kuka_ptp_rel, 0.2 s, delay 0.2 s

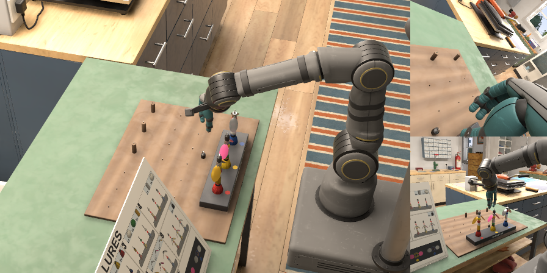R joints -4 -4 9 113 -39 68 93, 426 -15 134, -1 0 -100, 42 -91 0, 23, tips 12 22 105, 20 57 106, 5 57 106. Torso joints 447. Base. Camera 171 1218 1232, 15 -72 -67, -97 -23 3

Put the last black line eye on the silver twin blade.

PTP_REL {A1 -0.45, A2 4.84, A3 -0.24, A4 -1.79, A5 0.34, A6 2.28, A7 7.50}
GRIP(23.5)
